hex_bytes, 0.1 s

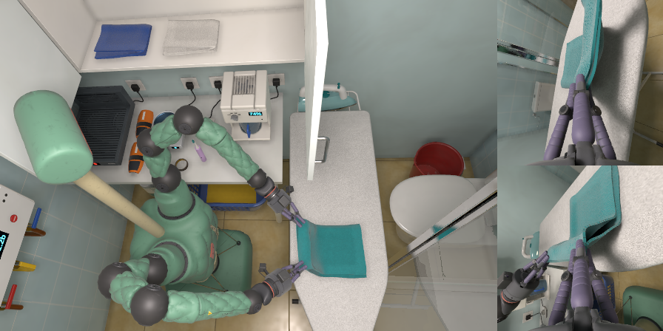R 34 1310 213, 73 44 52, 33 44 -83, 9. L 39 1312 377, 65 44 -62, -76 45 -47, 10. Camera 2297, -11 89 43, 99 12 0

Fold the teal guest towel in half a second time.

8B281E8557E3789851FFF83A75B8517A17BC7AEFFF
